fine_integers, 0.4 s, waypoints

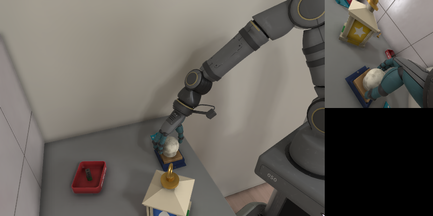R 342 -300 62, -1 0 -100, 100 -6 -1, 65, tips 12 0 105, 17 78 106, 3 78 106. Base. Camera 672 115 580, -48 -66 -58, -81 59 -1
34176,-29963,6197,-22885,-21489,134,6530,1230,14,10472,1742,7824,10568,296,7784,10554,0,0,0

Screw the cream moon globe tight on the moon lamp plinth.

33888,-30205,6191,-9617,-29869,27,6566,1237,25,10475,1737,7818,10570,297,7804,10555,14,2,5
